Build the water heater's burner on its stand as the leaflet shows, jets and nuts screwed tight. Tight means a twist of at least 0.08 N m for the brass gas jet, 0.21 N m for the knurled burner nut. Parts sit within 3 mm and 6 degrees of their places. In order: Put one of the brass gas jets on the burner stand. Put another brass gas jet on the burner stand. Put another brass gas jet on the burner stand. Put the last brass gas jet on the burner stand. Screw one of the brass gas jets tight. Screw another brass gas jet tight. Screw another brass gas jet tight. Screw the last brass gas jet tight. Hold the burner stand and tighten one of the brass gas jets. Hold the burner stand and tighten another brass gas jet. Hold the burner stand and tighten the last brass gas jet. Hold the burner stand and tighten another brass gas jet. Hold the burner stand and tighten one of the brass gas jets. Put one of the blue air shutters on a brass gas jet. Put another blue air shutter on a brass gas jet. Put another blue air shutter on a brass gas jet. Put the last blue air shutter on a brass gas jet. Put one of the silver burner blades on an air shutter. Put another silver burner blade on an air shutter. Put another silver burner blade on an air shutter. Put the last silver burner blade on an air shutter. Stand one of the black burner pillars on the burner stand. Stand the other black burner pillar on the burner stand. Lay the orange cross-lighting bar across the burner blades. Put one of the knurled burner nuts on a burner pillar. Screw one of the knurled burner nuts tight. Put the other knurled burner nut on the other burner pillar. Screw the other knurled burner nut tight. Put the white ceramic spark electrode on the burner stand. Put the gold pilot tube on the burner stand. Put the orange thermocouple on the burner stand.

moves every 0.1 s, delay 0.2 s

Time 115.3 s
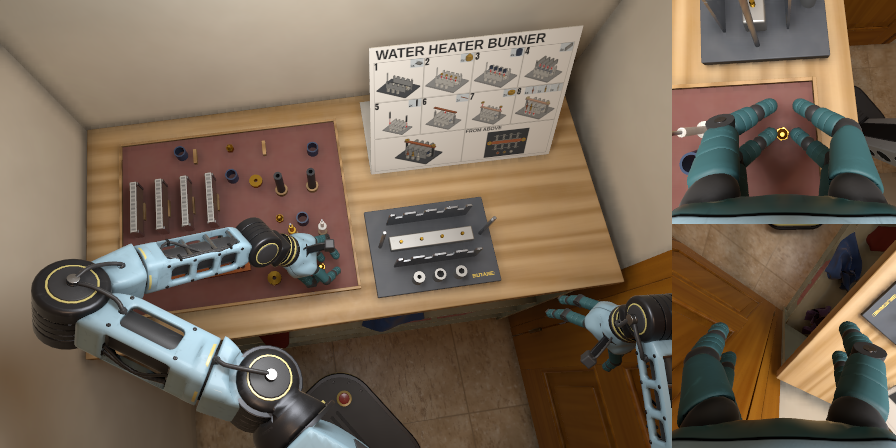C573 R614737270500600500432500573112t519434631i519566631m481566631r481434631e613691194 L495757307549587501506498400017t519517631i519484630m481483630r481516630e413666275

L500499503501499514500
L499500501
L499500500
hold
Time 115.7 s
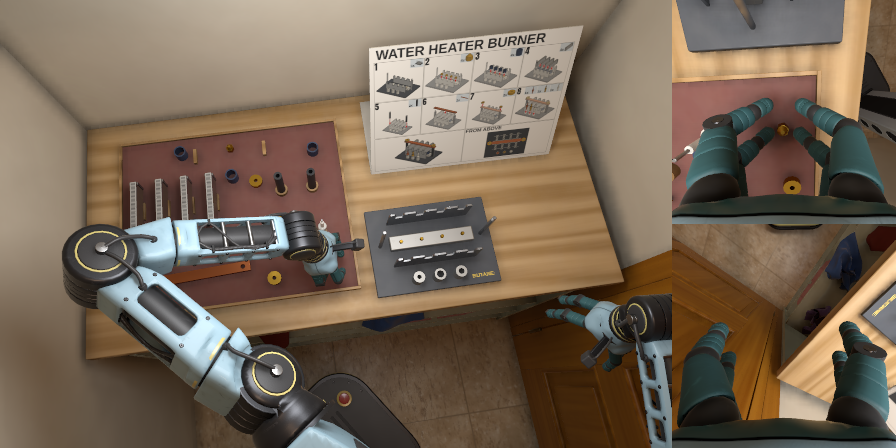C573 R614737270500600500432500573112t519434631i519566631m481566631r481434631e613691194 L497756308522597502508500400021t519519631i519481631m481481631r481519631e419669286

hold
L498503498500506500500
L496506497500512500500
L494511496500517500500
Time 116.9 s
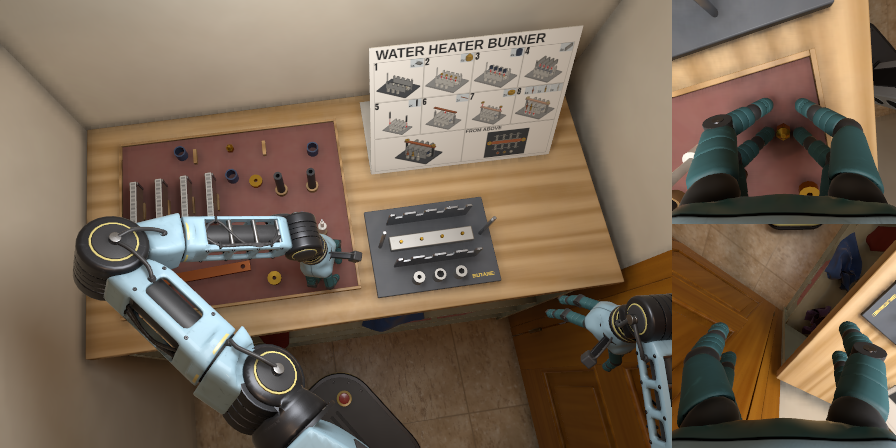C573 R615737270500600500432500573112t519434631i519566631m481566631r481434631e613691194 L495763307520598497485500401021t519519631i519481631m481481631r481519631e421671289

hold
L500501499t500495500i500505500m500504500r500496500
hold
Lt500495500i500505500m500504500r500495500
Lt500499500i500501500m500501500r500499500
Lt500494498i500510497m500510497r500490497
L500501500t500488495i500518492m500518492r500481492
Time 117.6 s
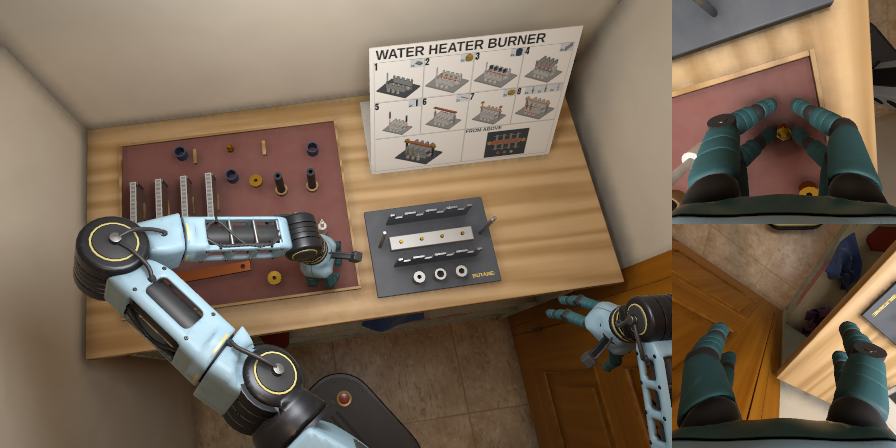C573 R614736270500600500431500573112t519434631i519566631m481566631r481434631e613691194 L495763306520598497485500401012t519514631i519485631m481484631r481516631e421671289

Lt500486493i500521489m500522489r500477489
Lt500505502i500494503m500501501r500499501
hold
L500498499
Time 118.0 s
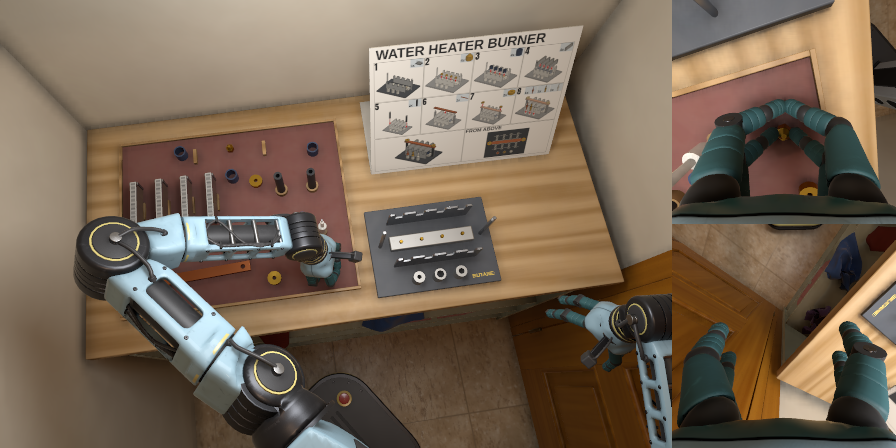C573 R614736270500600500431500573112t519434631i519566631m481566631r481434631e613691194 L495763307520598497485500401000t519507628i519495627m481487630r481513630e421671289

L501484499500501500500r500498500
L503467499500503500500
L509446500500510500500i500499500m500503499r500497499
L517434500500519500500
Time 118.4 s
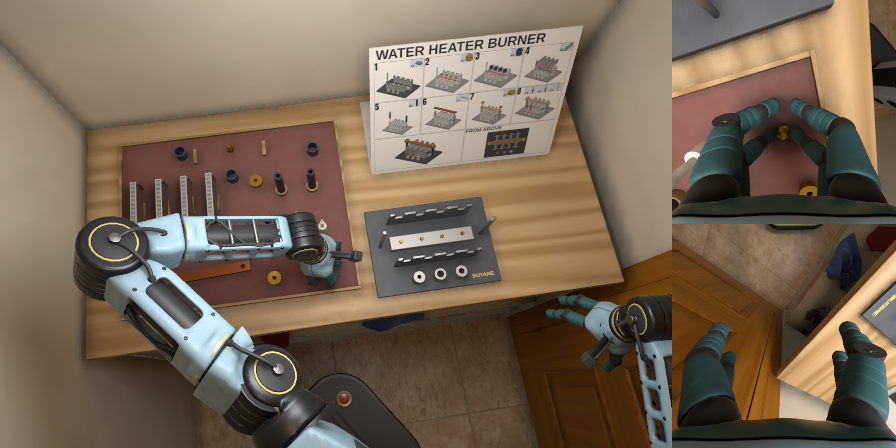C573 R614737270500600500431500573112t519434631i519566631m481566631r481434631e613691194 L495762307520598497485500401008t519513631i519488631m481485632r481515632e421671288

L527435501500531500500m500504499r500496499
L534445502499539500500
L539459503499545500500m500504499
L540471504499546500500m500505498r500496498
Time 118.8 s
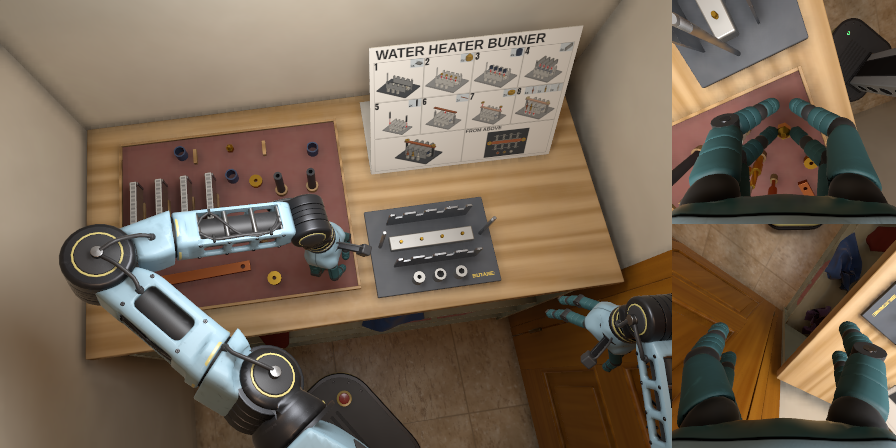C573 R614736270500600500432500573112t519434631i519566631m481566631r481434631e613691194 L500743307519598494469501405009t519513631i519487631m481485632r481514632e419669286

L540481504500547499500r500495498
L539487504500547499500
L539493504500547499500m500505498e551526532
L539497505500547500500
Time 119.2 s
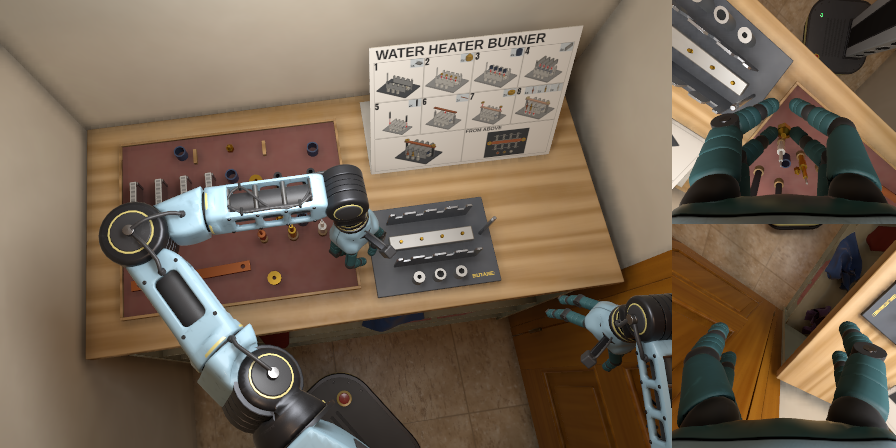C573 R614737270500600500432500573112t519434631i519566631m481566631r481434631e613691194 L513731309513598484422500437009t519513631i519487631m481486632r481514632e434680301

L538500506500546500500r500494498
L538502507501546500500m500506498
L537504508501546500500
L537506509501547500500
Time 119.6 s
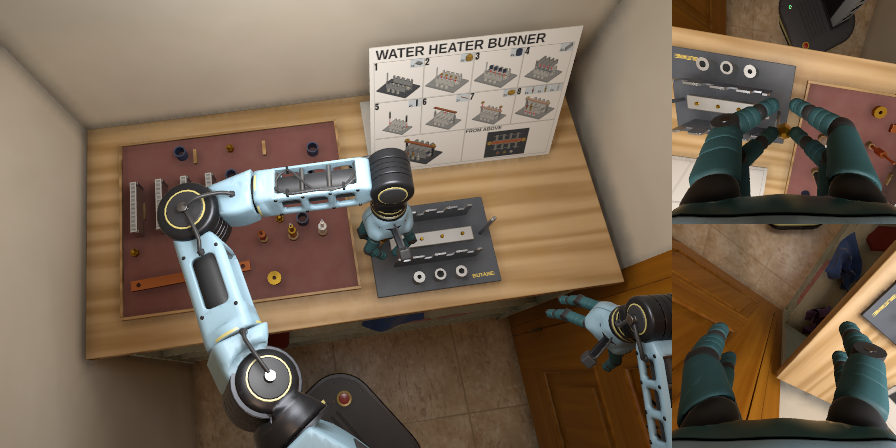C573 R614736270500600500432500573112t519434631i519566631m481566631r481434631e613691194 L524730311504598479402500479009t519513631i519487631m481486631r481514632e447686309

L538508510501547499500
L538509510501546499500r500493497
L538511511501546499500m500507498e552497501
L538512512501546499500e550491499
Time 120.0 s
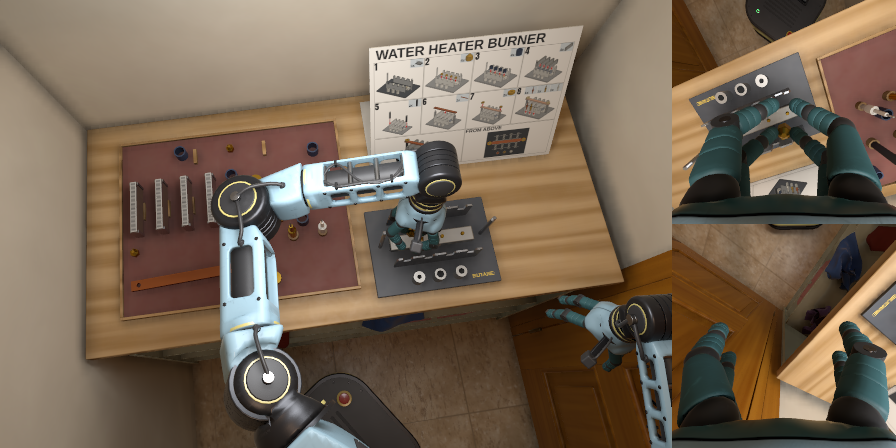C573 R614736270500600500432500573112t519434631i519566631m481566631r481434631e613691194 L536731314493598479405500531009t519513631i519487631m481486631r481514632e466691313

L539515513501546499500m500507497e550490496
L539518514502546499500r500493498
L539524514502546499500m500508497
L538531514502543499500
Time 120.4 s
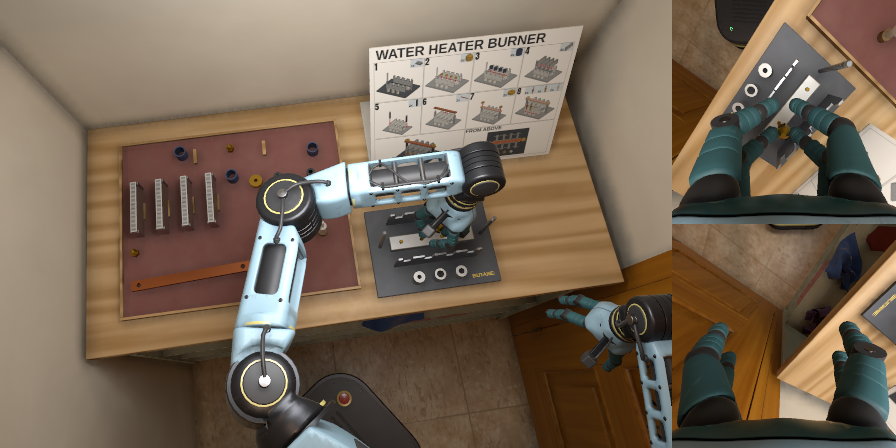C573 R614737270500600500432500573112t519434631i519566631m481566631r481434631e613691194 L550736319483597485438501578009t519513631i519487631m481486631r481514631e487689312

L530536511501534499500r500492497
L520536507501524499500m500508497
L510527504
hold
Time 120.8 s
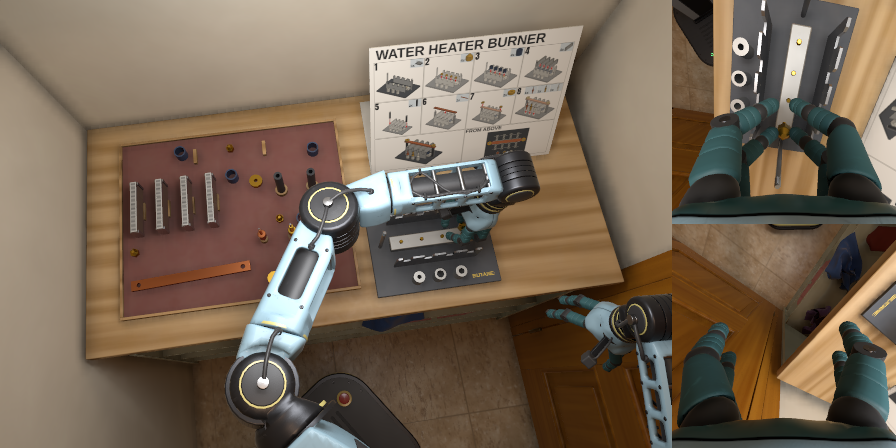C573 R615737270500600500432500573112t519434631i519566631m481566631r481434631e613691194 L561744323479598493475501597009t519513631i519487631m481486631r481514631e498690309

Lr500492497
Lm500509497r500491497
hold
L499501499
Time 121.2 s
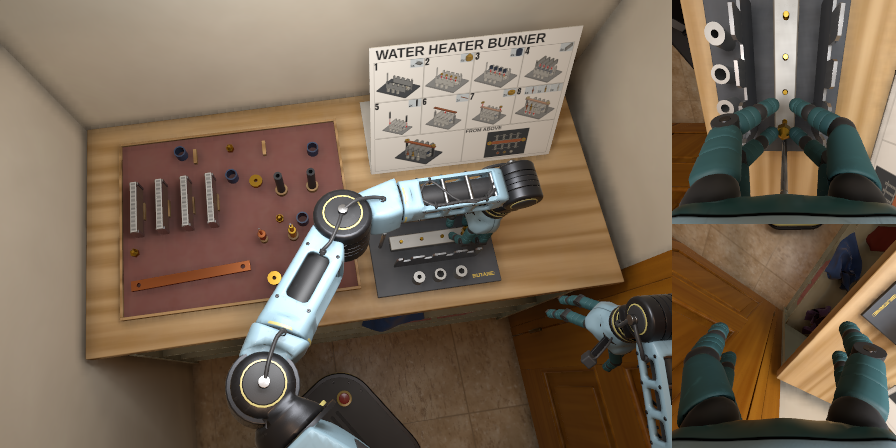C573 R614736270500600500431500573112t519434631i519566631m481566631r481434631e613691194 L563750325479598496486501599009t519513631i519487631m481486631r481514631e501692307

L500505499501500500500
L500512499
L500518499
L499520500m500510496
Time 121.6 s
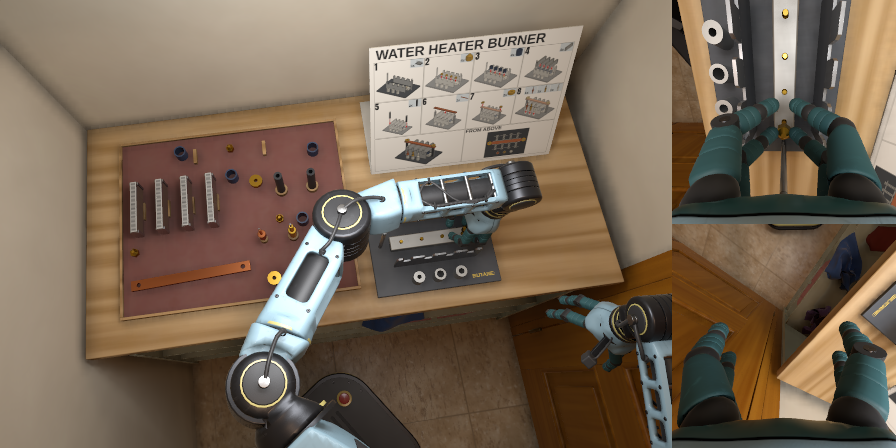C573 R614736270500600500432500573112t519434631i519566631m481566631r481434631e613691194 L564751325479598497486500599009t519513631i519487631m481486631r481514631e501693307

L499517500r500490496
hold
hold
hold
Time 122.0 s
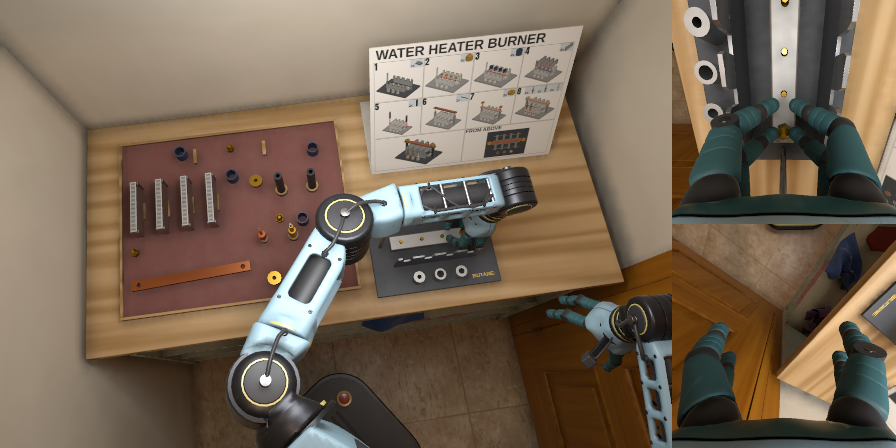C573 R615737270500600500431500573112t519434631i519566631m481566631r481434631e613691194 L564757325479598497486500599009t519513631i519487631m481486631r481513631e502695306

L500502499500500499500t500504500i500496500m500506497r500494497
Lr500495497
Lm500505497
Lr500496497
L500500499m500504498r500496498
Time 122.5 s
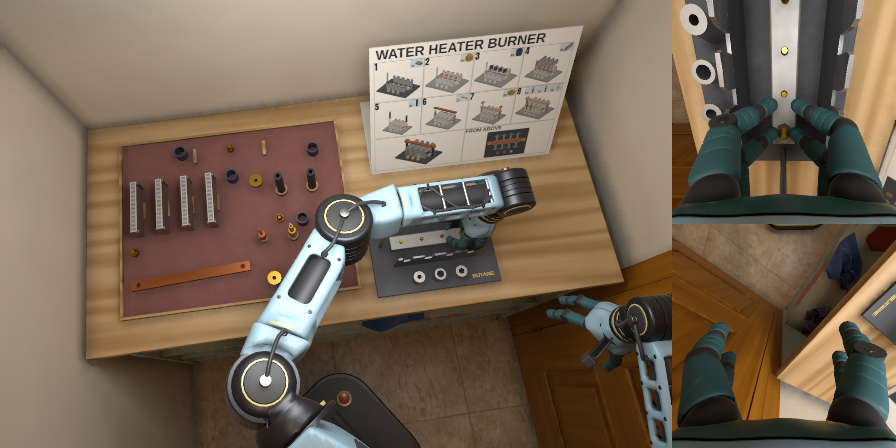C573 R614736270500600500431500573112t519434631i519566631m481566631r481434631e613691194 L564757325480598497486500599014t519516631i519485631m481486631r481514631e501695306

L500494499m500503498r500497498
L500487499
L500482499m500503498
L499482499m500500499r500499500
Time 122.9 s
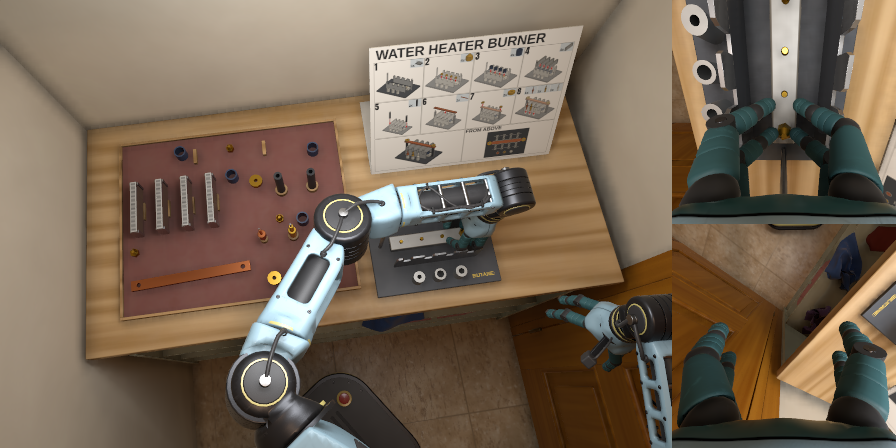C573 R615737270500600500431500573112t519434631i519566631m481566631r481434631e613691194 L564756325480598497486500599017t519517631i519483631m481487630r481514630e501695307

L498488500m500496502r500503502
L499494500m500495502r500505502
hold
Lm500498501
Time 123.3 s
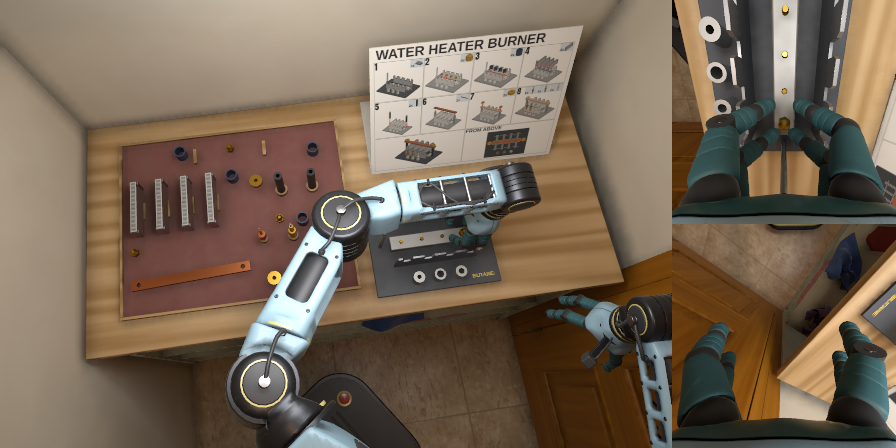C573 R615736270500600500432500573112t519434631i519566631m481566631r481434631e613691194 L564751325480598497486500599017t519517631i519483631m481486630r481514630e501693307

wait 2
L488485505501498499500t500501500i500499500m500499500r500501500
L474470511501495498500e471486514
L453463522501490496500
L436468530501486494500
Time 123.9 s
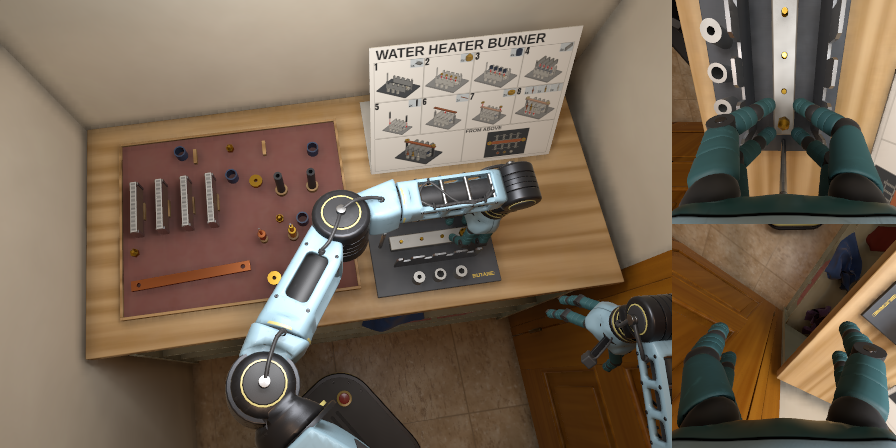C573 R615737270500600500431500573112t519434631i519566631m481566631r481434631e613691194 L562749326480598497485500599018t519517631i519483631m481483631r481517631e497692309

L423478536501483493500
L417485539502482493500
L415491540502481493500
L415494540502481493500
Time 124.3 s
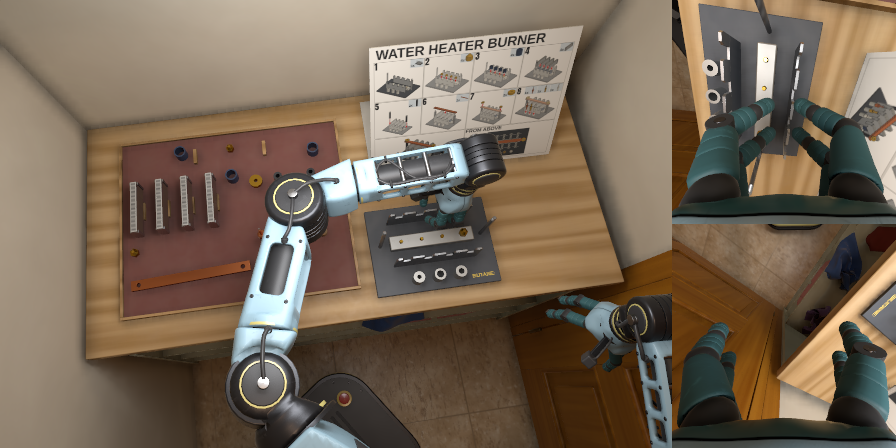C573 R614736270500600500431500573112t519434631i519566631m481566631r481434631e613691194 L543739335488599497470499595019t519518631i519483631m481483631r481517631e473688314

L415496539503481493500
L415497538503482494500
L416497538504482494500
L416497538504482494500
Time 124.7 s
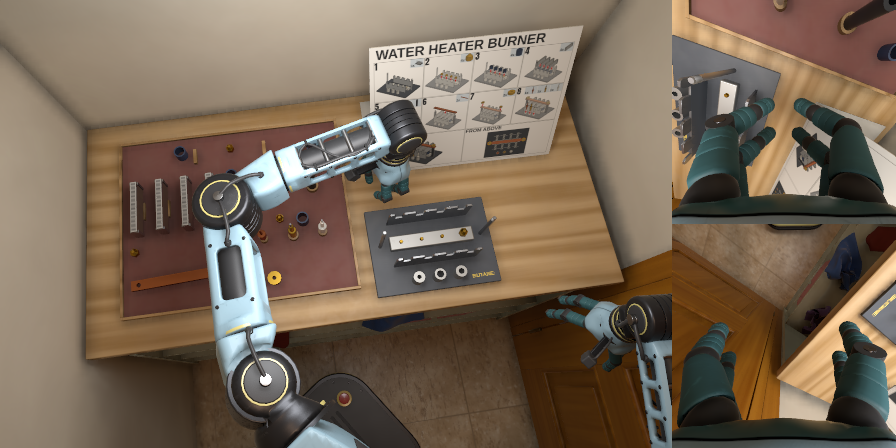C573 R614736270500600500432500573112t519434631i519566631m481566631r481434631e613691194 L515737348497600498451500587019t519518631i519483631m481483631r481517631e449685309

L416497538505482495500
L416497538506482495500
L416498538506482495500
L416501537507481495500
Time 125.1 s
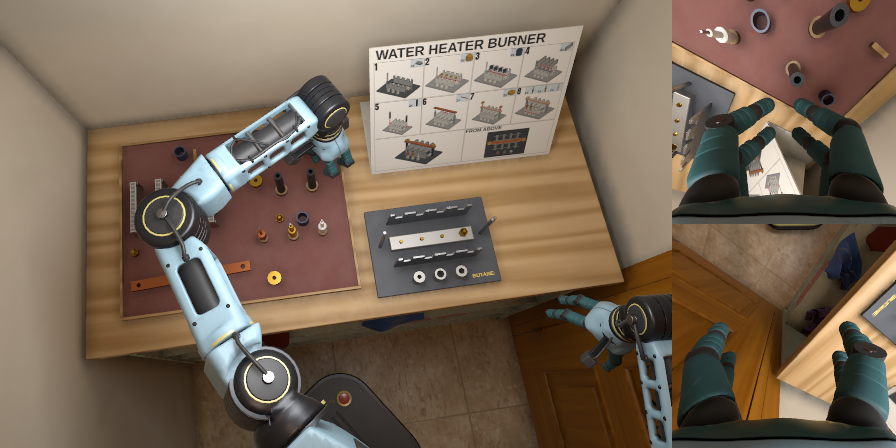C573 R614736270500600500431500573112t519434631i519566631m481566631r481434631e613691194 L488736360504600503434500575019t519518631i519483631m481483631r481517631e433680301

L416506537507481495500
L418514535507482496500
L425526532506484497500
L435537527506486498500
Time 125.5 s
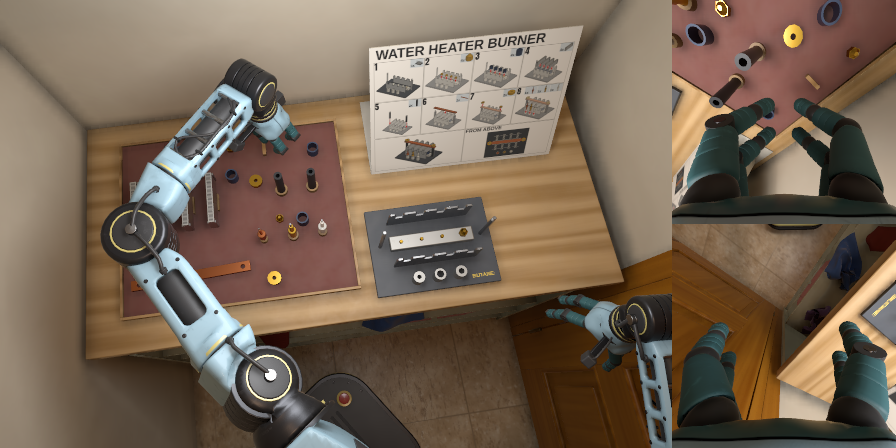C573 R614736270500600500431500573112t519434631i519566631m481566631r481434631e613691194 L461737373509599511420501560019t519518631i519483631m481483631r481517631e427676296

L454543519505490499500
L472542511504494500500
L487531504502497500500
hold
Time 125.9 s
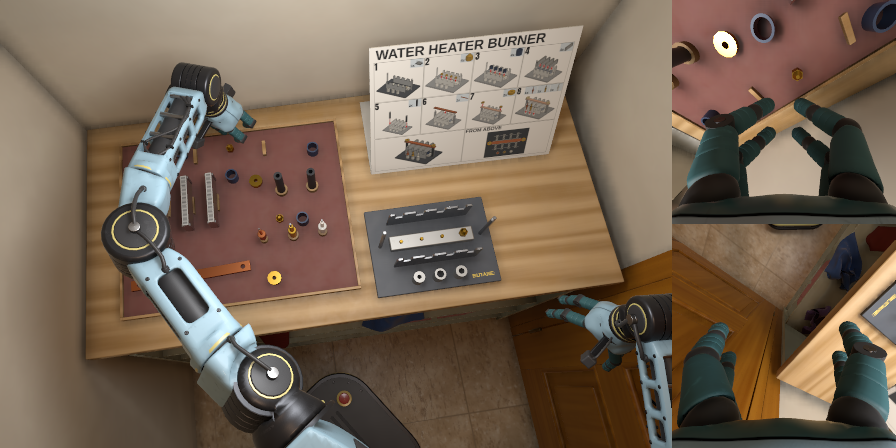C573 R614736270500600500432500573112t519434631i519566631m481566631r481434631e613691194 L442746381510598516413501549019t519518631i519483631m481483631r481517631e428678297

L499507499
hold
hold
hold
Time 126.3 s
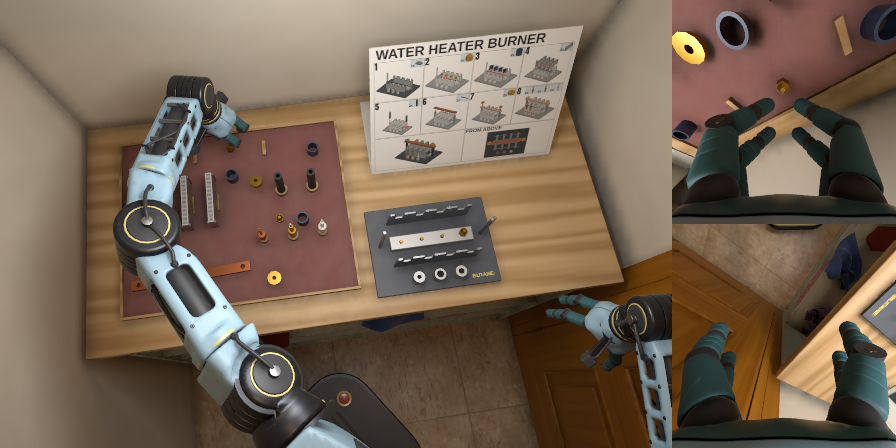C573 R614736270500600500431500573112t519434631i519566631m481566631r481434631e613691194 L439754382509598518411500546019t519518631i519483631m481483631r481517631e430680298

hold
hold
L501500498
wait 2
L501499499
hold
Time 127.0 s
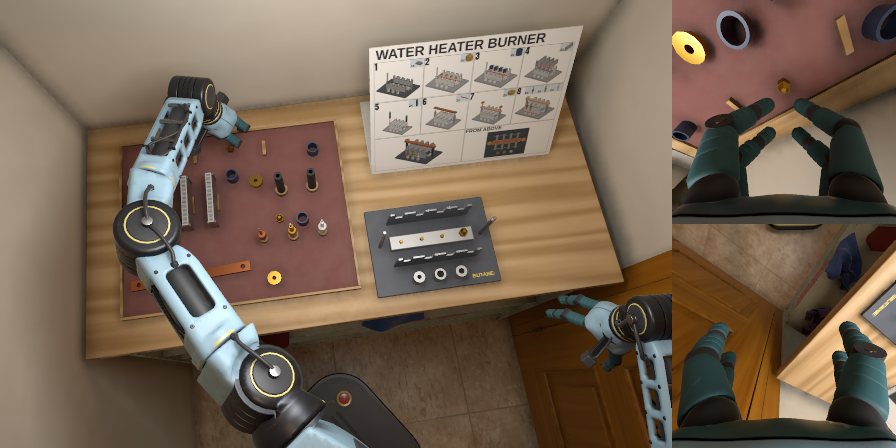C573 R614737270500600500432500573112t519434631i519566631m481566631r481434631e613691194 L439754382509598518411500546019t519518631i519483631m481483631r481517631e430680298

hold
hold
L499512499
L499523499
L499529499
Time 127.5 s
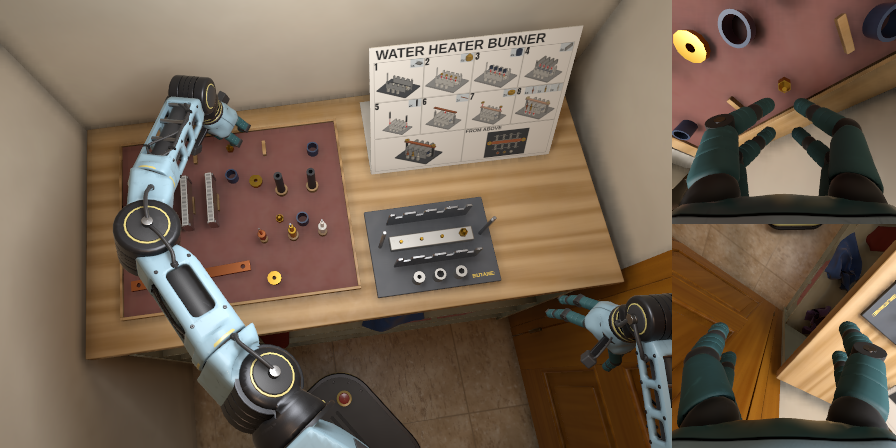C573 R614737270500600500431500573112t519434631i519566631m481566631r481434631e613691194 L439754382509598518411500546019t519518631i519483631m481483631r481517631e430680298

L500527499
L500518498
hold
hold
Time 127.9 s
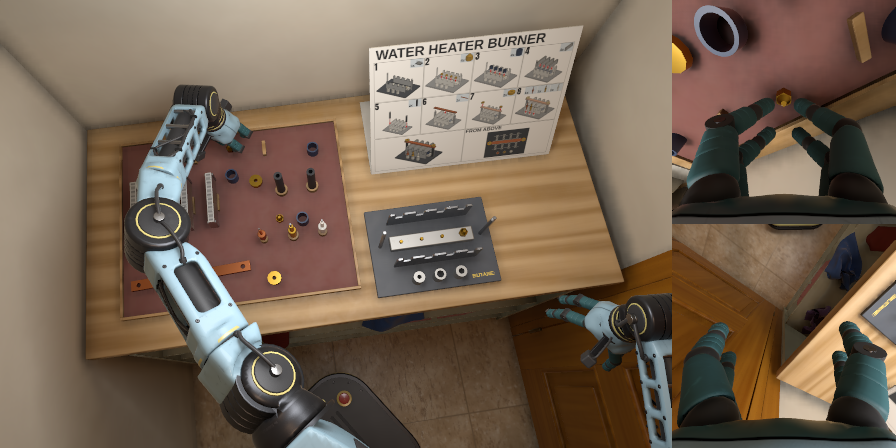C573 R614737270500600500431500573112t519434631i519566631m481566631r481434631e613691194 L439762382509598518411500546019t519518631i519483631m481483631r481517631e432682300

Lt500496500i500504500m500504500r500496500
Lt500497499i500505499m500505499r500496499
Lt500497499i500506499r500495499
Lt500497499i500506498m500505499r500495499
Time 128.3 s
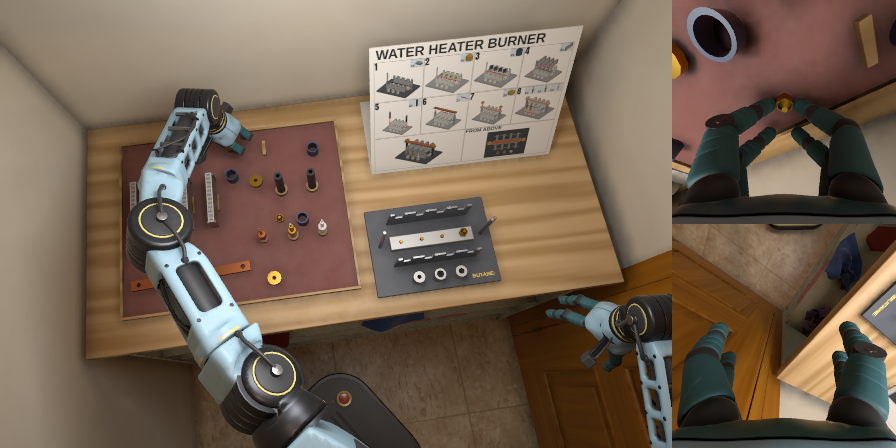C573 R614737270500600500432500573112t519434631i519566631m481566631r481434631e613691194 L439763382509598518411500546014t519515631i519485631m481485631r481515631e432683300

hold
Lt500497499
Li500504499
hold
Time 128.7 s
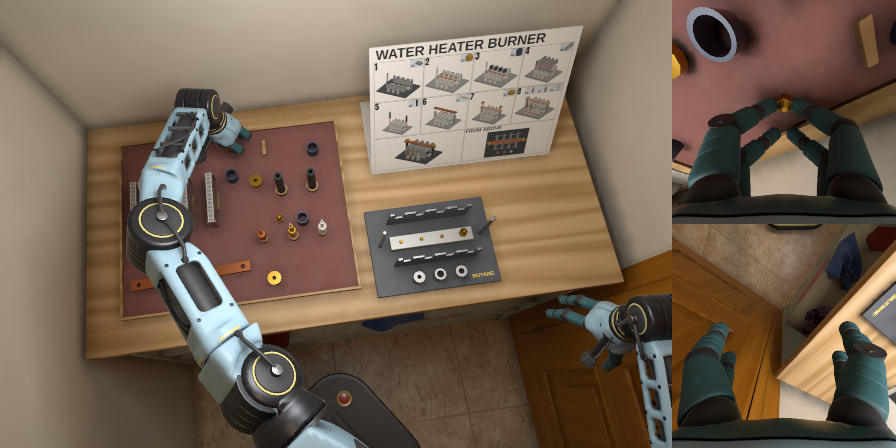C573 R614737270500600500431500573112t519434631i519566631m481566631r481434631e613691194 L439763382509598518411500546012t519515631i519486631m481490630r481510630e432683300

hold
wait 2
L499501499
hold
hold
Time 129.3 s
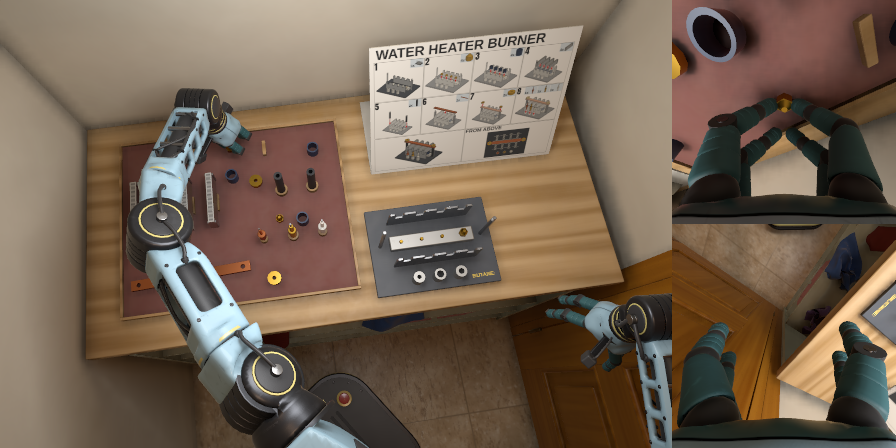C573 R614737270500600500431500573112t519434631i519566631m481566631r481434631e613691194 L439763382509598518411500546012t519515630i519486631m481490630r481510630e432683300

hold
L500482499t500497499i500506498m500501499
L501461499t500496499i500507498m500502499r500498499
L506436497501501499500i500506498m500501499r500499499
L513424492500503499500i500506498
L529429484500507500500i500507498m500501500r500499500
